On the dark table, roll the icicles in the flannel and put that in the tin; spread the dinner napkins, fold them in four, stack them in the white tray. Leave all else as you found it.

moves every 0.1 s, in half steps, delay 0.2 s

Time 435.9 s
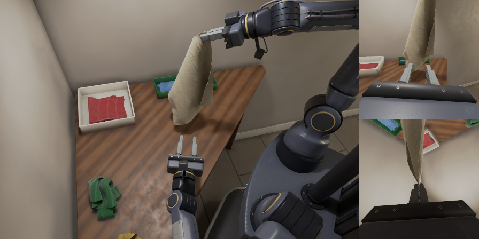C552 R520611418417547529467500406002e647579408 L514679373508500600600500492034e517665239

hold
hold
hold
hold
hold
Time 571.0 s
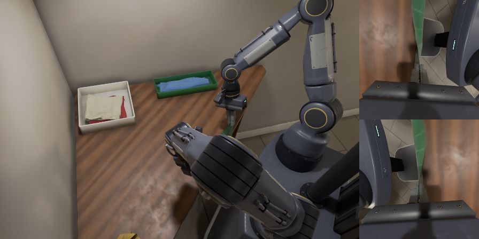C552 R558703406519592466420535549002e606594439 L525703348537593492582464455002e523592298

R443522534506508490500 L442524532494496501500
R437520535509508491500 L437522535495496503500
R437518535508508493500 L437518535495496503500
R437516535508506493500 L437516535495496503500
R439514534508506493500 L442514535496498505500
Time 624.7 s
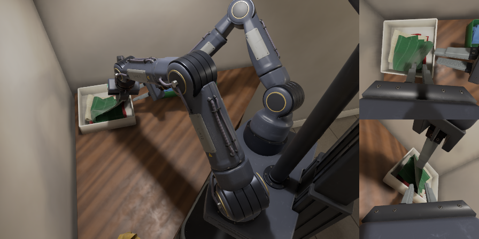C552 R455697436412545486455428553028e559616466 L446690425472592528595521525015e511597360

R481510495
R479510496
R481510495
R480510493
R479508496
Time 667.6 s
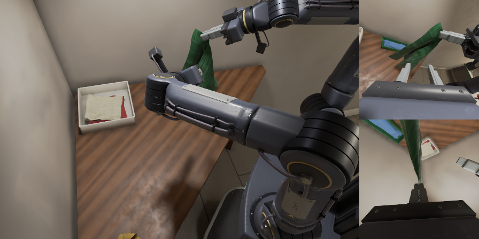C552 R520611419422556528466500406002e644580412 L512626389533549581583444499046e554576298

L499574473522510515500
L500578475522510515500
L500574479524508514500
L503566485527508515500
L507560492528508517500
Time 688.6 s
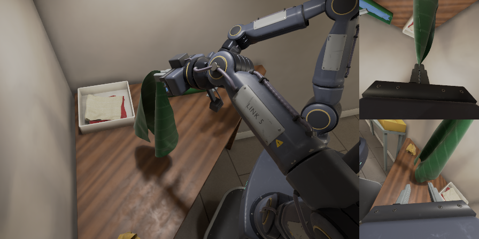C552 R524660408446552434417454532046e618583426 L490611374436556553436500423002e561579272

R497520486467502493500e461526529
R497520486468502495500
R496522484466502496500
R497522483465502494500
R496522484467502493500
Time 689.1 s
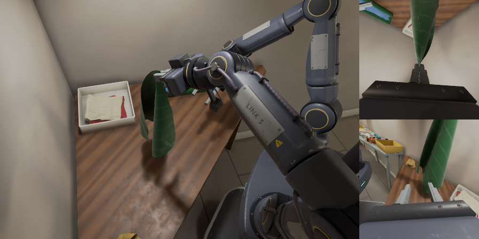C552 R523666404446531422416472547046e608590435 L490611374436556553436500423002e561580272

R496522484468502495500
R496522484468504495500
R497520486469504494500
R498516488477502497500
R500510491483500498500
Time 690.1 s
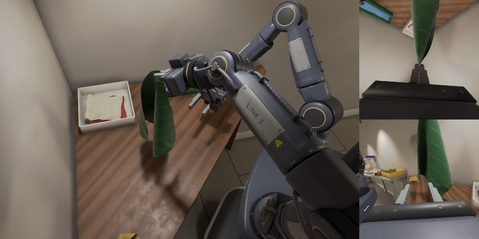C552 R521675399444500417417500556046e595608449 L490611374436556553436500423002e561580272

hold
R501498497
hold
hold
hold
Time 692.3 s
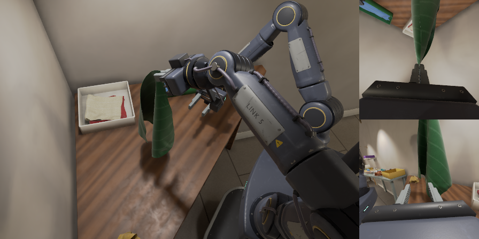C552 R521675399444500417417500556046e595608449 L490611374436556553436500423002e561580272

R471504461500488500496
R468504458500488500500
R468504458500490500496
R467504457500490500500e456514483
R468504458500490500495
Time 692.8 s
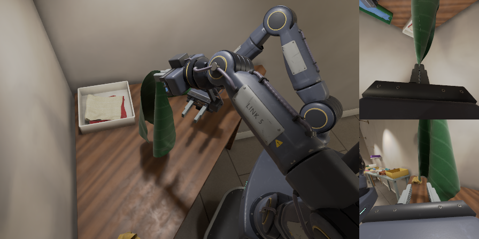C552 R512676389453500412412500547034e585613447 L490611374436556553436500423002e561580272

R474504466500490500500
R481502474500492500500
R490500485
hold
hold
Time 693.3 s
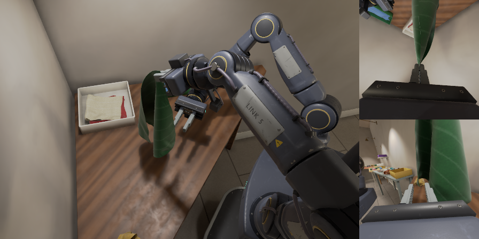C552 R505677380461500408408500539030e577617443 L490611374436556553436500423002e561579272

hold
hold
R503498501
hold
hold
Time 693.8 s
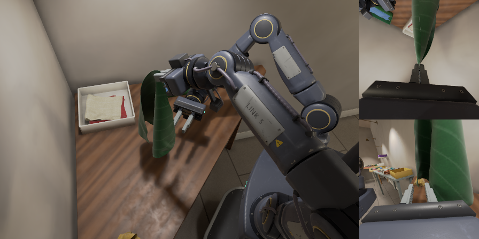C552 R504677379461500408408500539030e576617443 L490611374436556553436500423002e561579272

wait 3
R497498490
R493498479
R492498473
R491498471
R491498471
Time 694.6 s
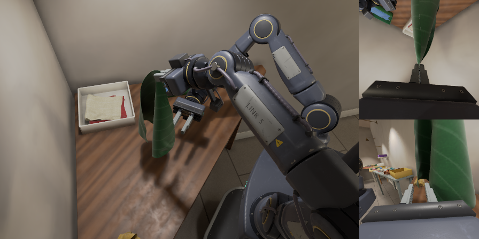C552 R503677377461500408408500539030e575617442 L490611374436556553436500423002e561579272

R492498473
R492498473
R492498477
R497498486
hold
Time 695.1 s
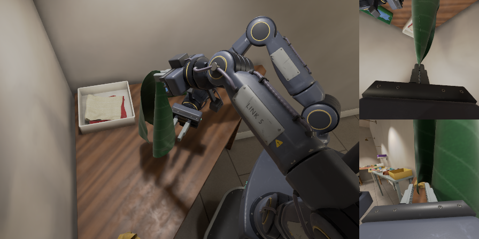C552 R501677370461500408408500539030e572618440 L490611374436556553436500423002e561579272

hold
hold
R500498500500500500496
hold
R502500499
hold
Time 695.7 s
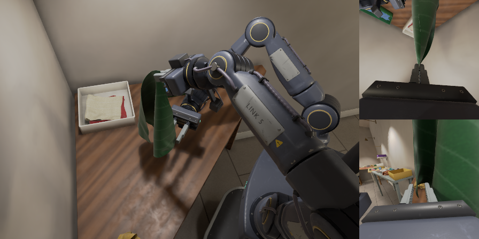C552 R500677368461500408408500539030e571618440 L490611374436556553436500423002e561579272

R503500501500500500496
R503498501
R502498499500500500496
hold
R502498499501500502496
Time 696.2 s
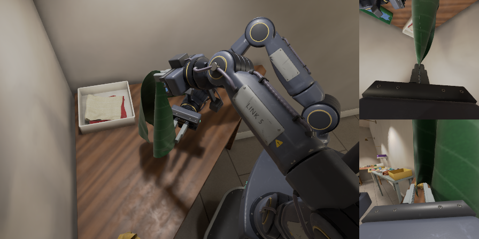C552 R500677368461500408408500539017e571618440 L490611374436556553436500423002e561579272

hold
R502498499500500500496
hold
R502500499500500500497
hold
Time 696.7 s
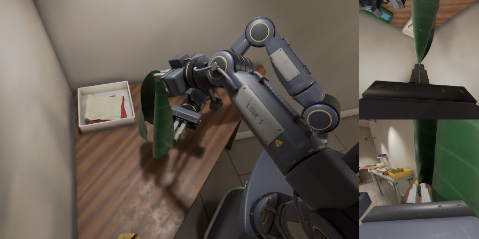C552 R500677368461500408408500539009e571618440 L490611374436556553436500423002e561579272

R503498501500500500497
hold
hold
R502500499500500500505
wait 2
R502498499
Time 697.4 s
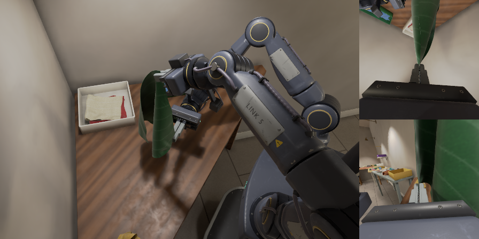C552 R500677368461500408408500539002e571618440 L490611374436556553436500423002e561579272

hold
hold
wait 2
R508496507504502500500 L505500497502498495500
R515494515508502498500 L508502493503494489500
R524490523513504495500 L511504491506488483500
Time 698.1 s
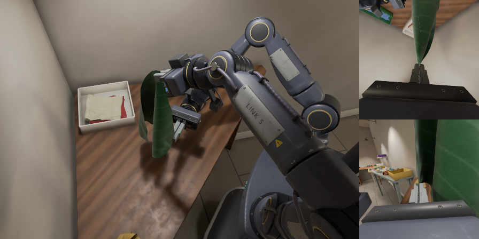C552 R500677368461500408408500539002e571618440 L490611374436556553436501423002e561579272

R533488530517506493500e542446488 L513506490508484477500
R536486535518508492500 L515508490509482475500
R536486535518506492500 L515508490510480474500
R536486535518506492500 L513506490510480474500
R535486533518506492500 L513506490510482474500
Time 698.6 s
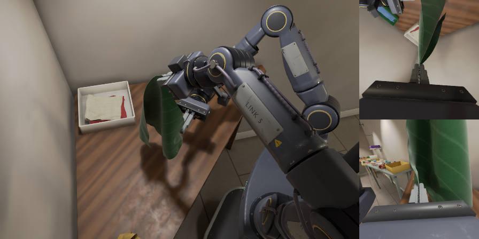C552 R507674376456515411410499544002e581606438 L492613371442565549449518416002e561580272

R535486533520508491500 L515508490510482474500
R535486533520508491500 L515510490509480475500
R535484533518506492500 L515508490509480475500
R532482533518504492500 L515508490508482473500
R531480531520502491500 L515510490506480474500
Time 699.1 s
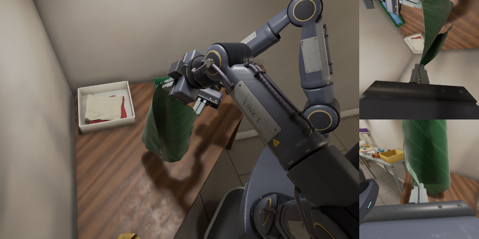C552 R518670387452536420414498551002e599591432 L496616369451575545475538411002e561579273

R532480528519500489500 L515510490504478475500
R532478528518500488500 L515510490503478473500
R529476527518500488500 L515510490502478474500
R528476526518500488500 L517510489502478474500
R528476526518500488500 L517512489502478474500
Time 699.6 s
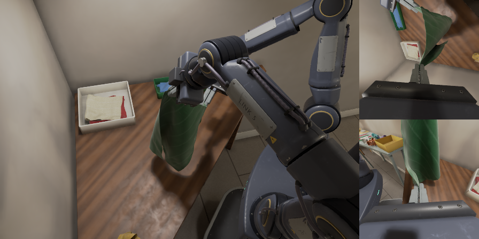C552 R526664395456555429414497551002e612583424 L499619366463584540504544410002e562578276

R529474527520500487500 L514512488502476474500e510494517
R531474526520498487500 L515510490503476476500e510494517
R530474525518498488500 L517510489503478476500e507494512
R526472522518500488500 L516512487502478474500
R524468519520500487500 L514512488500476475500
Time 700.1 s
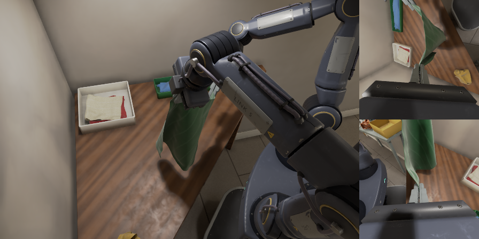C552 R533658402463570439414499550002e620580419 L503622363475590535531542415002e564577280

R523466517520500487500 L514512488498476476500
R523464517522498486500 L517514489495476478500
R521462513524498485500 L517514486491474480500
R517460511524500486500 L517512486491474480500
R517458511524500486500 L517514486491474480500
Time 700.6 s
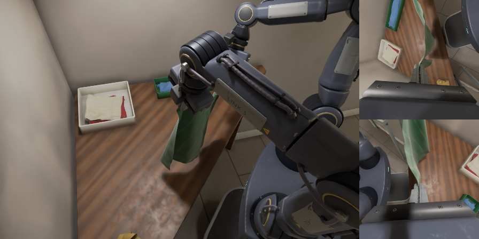C552 R540648408475586456413500550002e628578415 L507626360490596528560528425002e565575285

R517456511526500485500 L517514486491474480500
R517458509524500486500 L516514487491474480500
R517456509524500486500 L516514487489474481500
R516460507523500487500 L516512487490478483500
R513468507517500490500 L513508490494482485500
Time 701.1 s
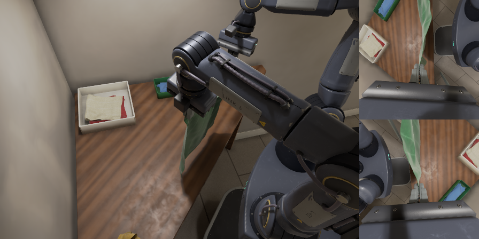C552 R544638411486596476413500550002e629578414 L511630357501598519579510440002e566574290

R509480504512500493500 L510506492497488490500e504500516
R505490502 L505502497498494497500
L503500498
hold
hold
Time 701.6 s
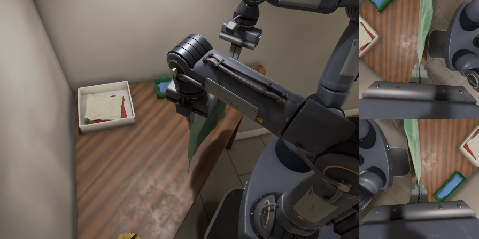C552 R546632413493599488413500550002e628578413 L513632355509598515587500450002e567574295

hold
hold
R501500497
hold
hold
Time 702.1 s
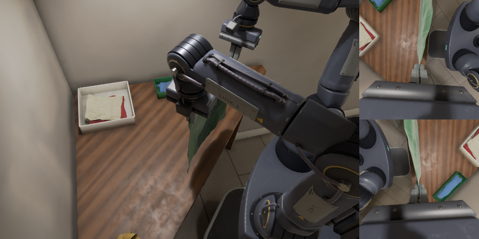C552 R546632413493599488413500550002e628578413 L513632355509598515587500450002e567574295

hold
hold
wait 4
R517502490 L517502489
R535506481 L534506479
R555510467 L554510465498498501500
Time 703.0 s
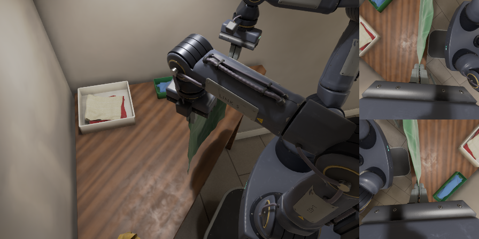C552 R546632413493599488413500550002e628578413 L513632355509598515587500450002e567574295

R569516459 L568516458497500502500
R572524457 L571526456496500500500
R568538462 L565538457496500500500
R552560471499500498500 L551560467
R535578481 L534578479
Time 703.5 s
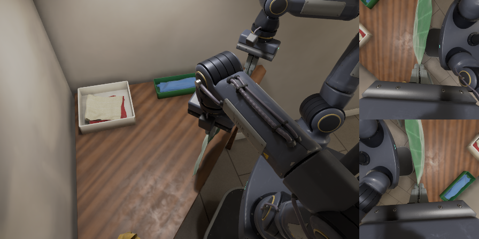C552 R562637403492599488413499550002e647580412 L529638345507599513587500450002e555584264

R520592491 L519592489e492510486
R508594498 L507594496e502494508
R502598499 L503598498e516480528
R502596499 L503596501e530468550
R501600502 L501598502
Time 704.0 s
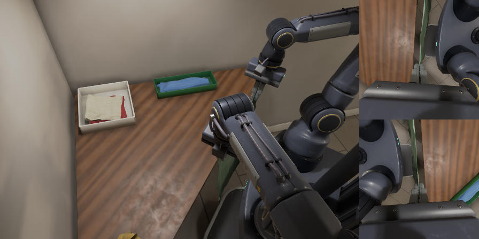C552 R569661399493599487413500550002e647580411 L535661341508599512587499450002e555585263

R496592505500500500500 L496590505500500500500
R490578508498500492500 L488576507494498494500
R487568510493500483500 L482568508490498487500
R479560512488502479500 L477562513488500479500
R473560513487502473500 L474562515484500475500
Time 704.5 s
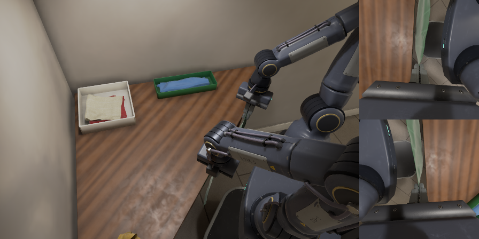C552 R568684400496599487413503550002e631578414 L535684342509599510587497450002e568574293

R469556517485500469500e368532523 L469556517482500471500e426546635
R465554519484500468500 L465554519481500470500
R460546522488502475500 L460548522485498476500
R455540525494502481500 L456542524489496483500
R449532528498502488500 L451532527491496491500
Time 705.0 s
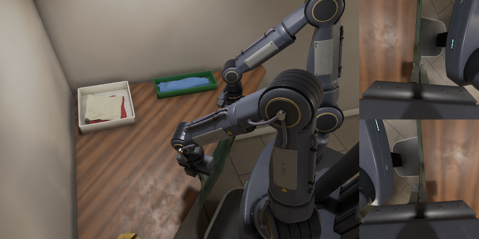C552 R560701405522594474418532548002e597585420 L526701347533594494582468453002e552584331

R444526531503504494500 L442526532493496499500e463550548
R440522536505504497500 L437522535495496503500e469548543
R438520537505504497500 L437520535495496503500e469550535
R437518535505504497500 L437518535495496503500
R439514534505504497500 L439516534495496503500
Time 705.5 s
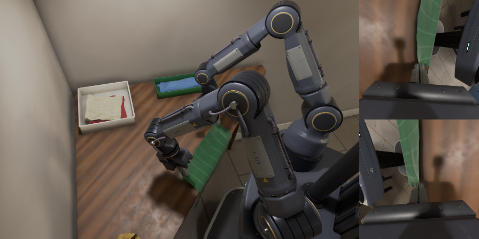C552 R545710413532591472424542549002e578598424 L512710355541590487581458460002e538599346

R441512533506504499500 L441512533498498505500
R441512533506502503500 L441510533500498509500
R442508532507502508500 L442508532502498508500e478538514
R444506531507502508500 L444508531503498510500
R442506532507502508500 L442506532503498510500
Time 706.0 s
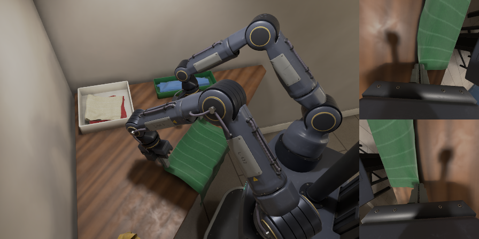C552 R526715424531592475426540554002e566611425 L493714366537592485584460463002e528613353

R444506531507502508500 L442506532503498510500
R444506531507502508500 L444506531503498510500
R442506532507502508500 L444506531503498510500
R446506530507500508500 L446506530505498509500
R450506530507500508500 L450506530504498507500
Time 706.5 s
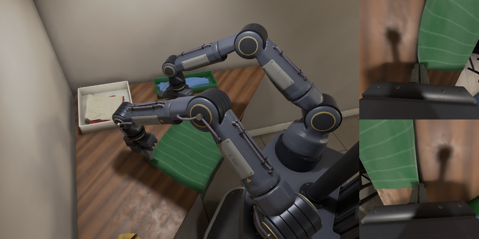C552 R510717433525595480425531558002e559621426 L477716375529595488588469464002e522623354

R459504525 L459504525501500506500
R469504517 L469504517
R476504514 L476504514501500502500
R477504513 L477504513
R486502508 L484504509
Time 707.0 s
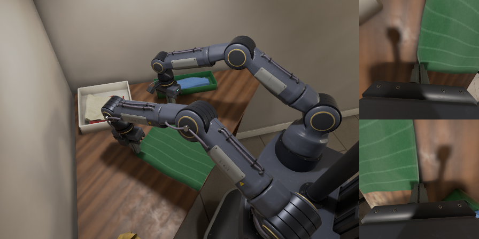C552 R498718440521596484424527559002e554632426 L465718382524596490589474464002e515635354

hold
R502498499501502502500
hold
hold
L503498496
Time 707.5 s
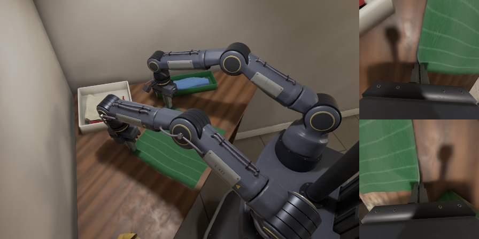C552 R495719442520597484424526559002e553635426 L462719384524597490590474464002e513639353

R509488495500498500500 L510488492502502499500
R516474491500494500500 L517474490502504499500e519468505
R522462486499492503500 L523460487503506501500
R527458483497492504500 L530454483503508501500
R534458479496494505500 L536454478504508500500
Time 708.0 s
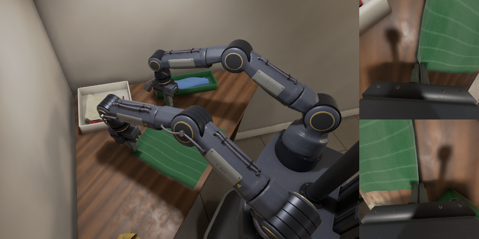C552 R497716441521597484423526558002e554631425 L463716383525596491589474462002e515635353

R538460479497494506500 L539456476509506500500
R544462476496494509500 L543458474512504500500
R548462471495496512500e552430499 L550458470513504502500
R550466470494496515500e556434498 L553464468514506504500
R550472470498496517500 L553470468514504508500
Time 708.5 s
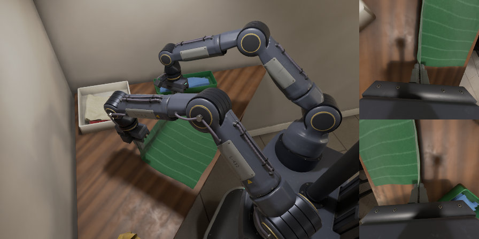C552 R506706436516597482418523552002e564613426 L473704377524597496586477455002e524614350

R546482472508498518500 L549480473513502516500e553434468
R541486475517498523500 L544486476512502525500e561438470
R540492478519498526500 L541492475512502530500e563442465
R540496478519498526500 L541496475512502530500
R539500476521498525500 L541500475510502531500
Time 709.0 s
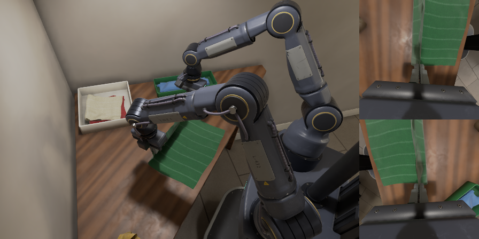C552 R518699428499599487413505550002e581595423 L486698370511599508587495450002e539594340

R539504476521498525500 L541504475509502529500
R539508476514498517500 L541510475507502521500
R539512476510498510500 L540514473503502514500
R540518478506496503500 L539520476500504509500
R540522478506496499500 L542524477497504504500
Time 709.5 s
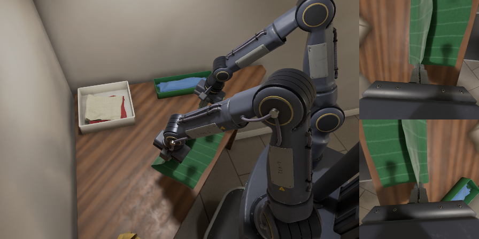C552 R530701421476597505414476546002e595583413 L499699362484597518583523449002e553582328

R540526478505496497500 L542528477497504502500
R537528477503496498500 L539530476497504504500
R532526480504496500500 L534528479497504504500
R528522484504496500500 L529526482497504502500
R524522486 L524524485
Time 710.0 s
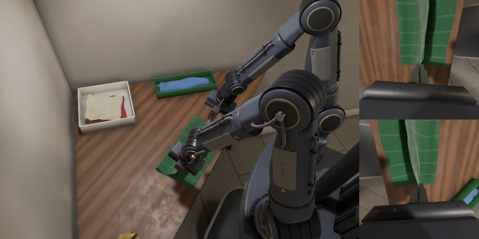C552 R540707416476597508413475542002e593582408 L508706356481597517580526446002e554581327

R519520489502498499500 L519520489500502500500
R517520490502496499500 L519520489500504500500
R517520489 L517522490
R517520489500496500500 L517522490498502501500
R517520490 L517522490498504501500
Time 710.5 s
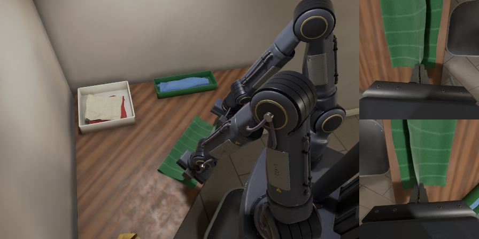C552 R546713412476597510411474539002e588583401 L514712353480597516578526443002e550583328

R516518491 L517520490
R514516492502498499500 L513518490501502502500
R509508495 L509510495
hold
hold
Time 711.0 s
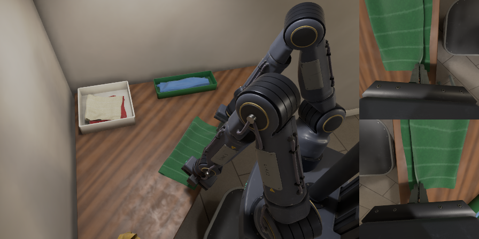C552 R550719410476597510410474536002e581586396 L518718350480597516576526441002e544586329

hold
R500500500500500500515 L502500499499500498515
hold
R502498499
hold
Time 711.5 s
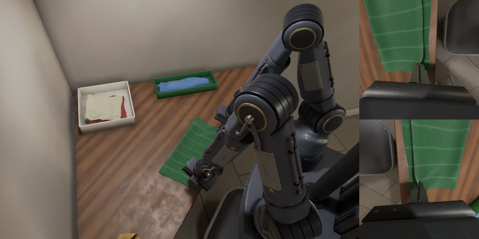C552 R550719410476597510410475536002e581586396 L519719350480597516576526441002e544586329

hold
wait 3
R503500498 L503500498
R511500496 L510500492
R519500494 L516498487
R523498492 L519498485
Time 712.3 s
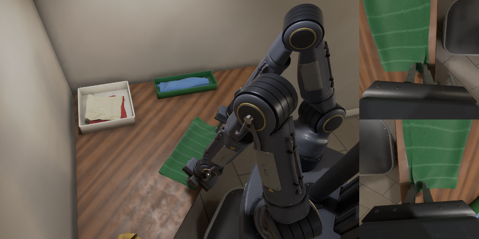C552 R550719410476597510410474536017e581586396 L519719350480597516576525441017e543586329

R524498489 L521500484
R525498491 L521498484
R523496492 L519496485
R515482494 L513482490
R507468496 L507466496
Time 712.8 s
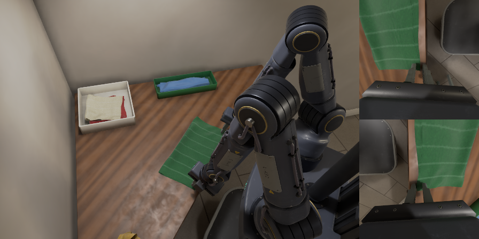C552 R557718407476597510410474536017e582585391 L525719345480597516576526441017e544585326

R505464497 L503462498
R502470499 L502470499
R500482500 L502482499
hold
hold
